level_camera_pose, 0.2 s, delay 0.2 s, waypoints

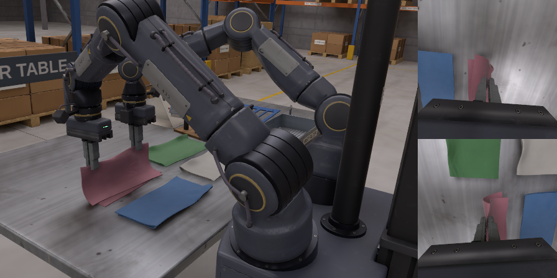R -188 401 1062, 4 100 -3, 86 -5 -51, 4. L -274 401 916, 5 100 -3, -86 6 51, 4. Base. Camera 491, 2 33 94, 100 -5 0
R453600516504600497586495449004 L431600479505600497414506551004 B500500500

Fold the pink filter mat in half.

R449605518506600497586493449000 L427605482506600497414507551000
